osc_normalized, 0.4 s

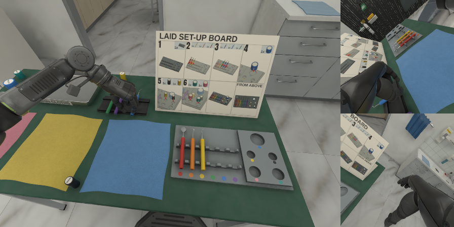R 409 -456 265, 0 0 -100, 100 0 0, 96, tips 15 -12 123, 21 106 124, 4 106 125, -13 107 122, -28 104 102. L 450 202 65, -1 -1 -100, 2 100 -1, 7, tips 15 -31 124, 15 -63 126, 7 -43 74, -10 -40 66, -22 -39 60. Base. Head 6 49. Camera 92 7 516, 62 7 -78, 10 -100 -1

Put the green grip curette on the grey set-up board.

[0.002, 0.001, 0.000, 0.000, 0.000, 0.000, -1.00, 0.000, 0.000, 0.000, 0.000, 0.000, 0.000, 0.000, 0.000, 0.000, 0.000, 0.000, 0.000, 0.000, 0.000, 0.000, 0.330, 0.430, -0.011, -0.008, -0.008, 0.013, 0.84, 0.000, 0.000, 0.000, 0.000, 0.000, 0.000, 0.000, 0.000, 0.000, 0.000, 0.000, 0.000, 0.000, 0.000, 0.000, 0.000, 0.000, 0.000, 0.000, 0.000]
